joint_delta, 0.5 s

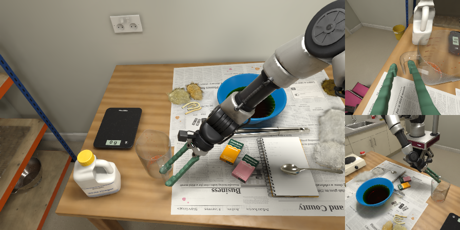R joints -4 69 36 105 41 21 39, 370 426 92, -34 66 -67, 86 51 7, 31. Torso joints 273. Camera -2 289 807, 65 16 -74, 11 -99 -11

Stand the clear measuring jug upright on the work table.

R565375483541470607546529
